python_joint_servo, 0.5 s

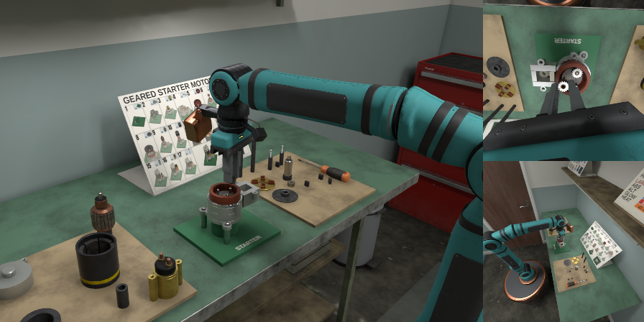R joints 1 -9 102 -1 87 -5, 569 -7 163, 0 -1 -100, -9 100 -1, 20. Base. Camera 8 739 654, 52 -73 -44, -80 -59 4
arm.servo_j([0.011, -0.149, 1.777, -0.010, 1.513, -0.096])
arm.gripper.move(0.020)
base.move(0.000, 0.000, 0.000)

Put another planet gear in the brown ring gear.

arm.servo_j([0.011, -0.149, 1.788, -0.001, 1.502, -0.095])
arm.gripper.move(0.009)
